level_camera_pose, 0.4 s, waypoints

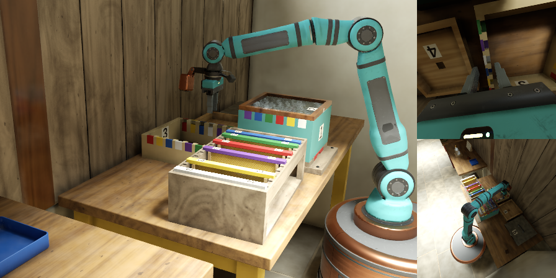R 28 458 1730, 0 100 -1, -39 -1 -92, 36. Camera 609, 1 32 95, 100 -3 0
R507615683500600499461499408036

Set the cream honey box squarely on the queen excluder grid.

R502620684500600499455499411036
